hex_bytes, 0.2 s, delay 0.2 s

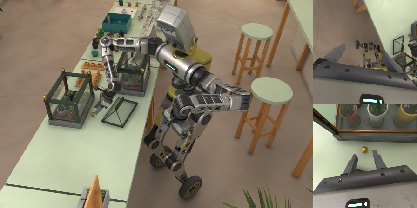R -322 1258 1376, -57 82 -7, -13 -1 99, 45. L 94 933 883, -16 97 20, -59 -26 77, 110. Base. Camera 1315, 2 66 75, 100 -4 0

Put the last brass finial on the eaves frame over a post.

7FD7FF8D780080080096A800800800800800800000800800800
